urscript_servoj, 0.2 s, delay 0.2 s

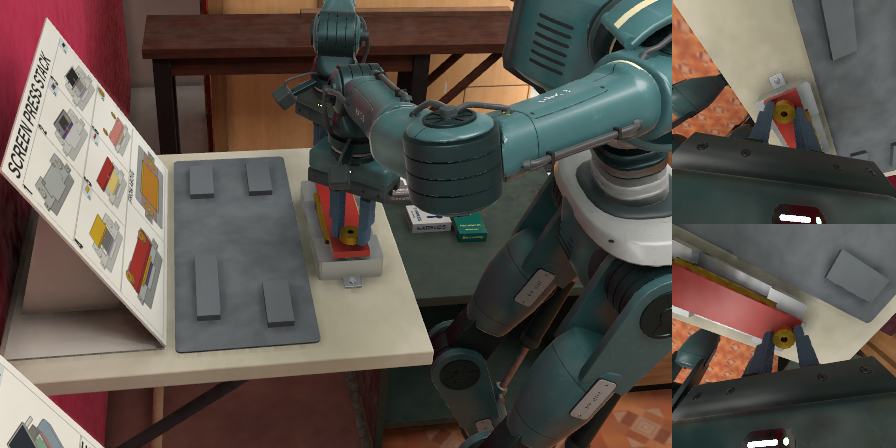R joints 77 34 -91 115 -103 87 -139, 377 -93 67, 1 0 -100, 64 -77 0, 28. L joints 88 31 -104 115 82 -78 141, 370 82 68, 0 0 -100, 82 -57 0, 28. Torso joints 431. Base. Camera 529 1063 759, -12 -82 -57, -99 12 3
servoj([1.3496, 0.5934, -1.5959, 2.0024, -1.8059, 1.5099, -2.4205]) # right
rq_move(189) # right
servoj([1.5396, 0.5369, -1.8077, 2.0060, 1.4371, -1.3580, 2.4564]) # left
rq_move(189) # left
set_torso([0.431])
set_base([0.000, 0.000, 0.0000])

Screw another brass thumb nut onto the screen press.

servoj([1.2900, 0.5961, -1.5263, 2.0059, -1.8362, 1.5597, -1.5462]) # right
rq_move(212) # right
servoj([1.5758, 0.5337, -1.8483, 2.0113, 1.4533, -1.3241, 1.5750]) # left
rq_move(212) # left
set_torso([0.429])
